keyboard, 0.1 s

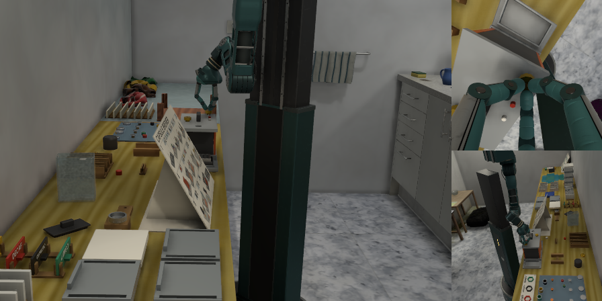R -52 427 2127, 0 100 0, 100 0 3, 6, tips 0 -12 151, 10 6 151, -9 5 151. Base. Camera 620, 1 27 96, 100 -3 0

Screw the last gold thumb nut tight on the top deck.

> f2 e10 z8
